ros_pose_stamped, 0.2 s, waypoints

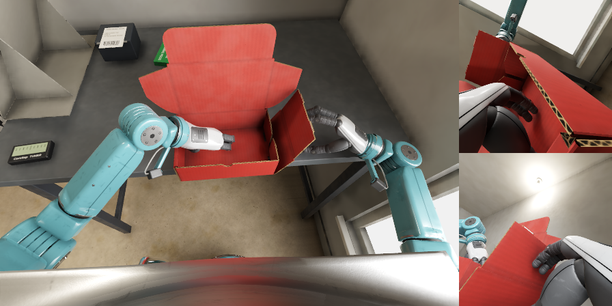R 429 -203 921, 20 88 -43, 44 31 84, 69, tips 15 5 124, 22 89 125, 4 89 125. L 439 36 867, 39 -1 -92, -3 100 -3, 72, tips 13 -3 124, 20 -93 125, 4 -88 125. Base. Camera 125 -3 1369, 51 -2 -86, -4 -100 0
right_pose: {position: {x: 0.4292, y: -0.2027, z: 0.9214}, orientation: {x: -0.248, y: -0.808, z: -0.533, w: 0.042}}
right_gripper: {position: 0.0692}
right_thumb: {thumb_x: 0.0148, thumb_y: 0.0049, thumb_z: 0.1244}
right_index: {index_x: 0.0216, index_y: 0.0892, index_z: 0.1248}
right_middle: {middle_x: 0.0041, middle_y: 0.0890, middle_z: 0.1248}
left_pose: {position: {x: 0.4386, y: 0.0358, z: 0.8673}, orientation: {x: -0.020, y: 0.980, z: -0.011, w: 0.196}}
left_gripper: {position: 0.0720}
left_thumb: {thumb_x: 0.0128, thumb_y: -0.0035, thumb_z: 0.1242}
left_index: {index_x: 0.0205, index_y: -0.0928, index_z: 0.1250}
left_middle: {middle_x: 0.0040, middle_y: -0.0883, middle_z: 0.1253}
base: {forward: 0.0000, left: 0.0000, turn_left: 0.000}

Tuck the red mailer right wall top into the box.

right_pose: {position: {x: 0.4464, y: -0.1852, z: 0.9328}, orientation: {x: -0.182, y: -0.842, z: -0.508, w: 0.022}}
right_gripper: {position: 0.0699}
right_thumb: {thumb_x: 0.0149, thumb_y: 0.0045, thumb_z: 0.1244}
right_index: {index_x: 0.0219, index_y: 0.0903, index_z: 0.1246}
right_middle: {middle_x: 0.0041, middle_y: 0.0892, middle_z: 0.1248}
left_pose: {position: {x: 0.4400, y: 0.0386, z: 0.8554}, orientation: {x: -0.020, y: 0.981, z: -0.004, w: 0.191}}
left_gripper: {position: 0.0570}
left_thumb: {thumb_x: 0.0152, thumb_y: -0.0100, thumb_z: 0.1250}
left_index: {index_x: 0.0209, index_y: -0.0865, index_z: 0.1261}
left_middle: {middle_x: 0.0040, middle_y: -0.0879, middle_z: 0.1253}
base: {forward: 0.0001, left: 0.0000, turn_left: 0.000}
